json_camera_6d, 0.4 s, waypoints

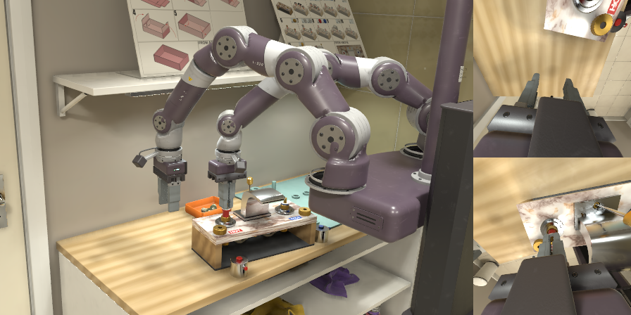R -29 125 1406, -4 96 29, 85 -12 52, 8. L -179 120 1353, -4 96 29, 52 26 -81, 50. Base. Camera 686, 4 -96 -29
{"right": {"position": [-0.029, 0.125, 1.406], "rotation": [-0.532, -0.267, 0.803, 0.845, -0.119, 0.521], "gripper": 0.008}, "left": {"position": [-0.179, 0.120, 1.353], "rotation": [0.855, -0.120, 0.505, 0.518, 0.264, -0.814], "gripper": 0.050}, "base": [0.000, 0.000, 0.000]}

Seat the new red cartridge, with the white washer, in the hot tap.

{"right": {"position": [-0.029, 0.143, 1.412], "rotation": [-0.532, -0.267, 0.803, 0.846, -0.119, 0.520], "gripper": 0.005}, "left": {"position": [-0.179, 0.120, 1.353], "rotation": [0.855, -0.120, 0.505, 0.518, 0.264, -0.814], "gripper": 0.050}, "base": [0.000, 0.000, 0.000]}
